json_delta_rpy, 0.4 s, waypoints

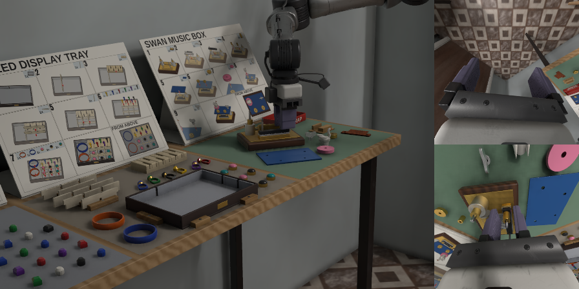R 442 -600 62, 0 0 -100, 90 43 0, 26. L 497 -47 232, 0 0 -100, 0 -100 0, 94. Base. Camera 1998 -544 479, -95 -14 -29, -14 99 -3

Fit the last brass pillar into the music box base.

{"right": {"position": {"x": -7.3, "y": -6.3, "z": 37.8}, "rotation": {"roll": 0.0, "pitch": -0.1, "yaw": 0.5}}, "left": {"position": {"x": 0.1, "y": -0.2, "z": 0.1}}}
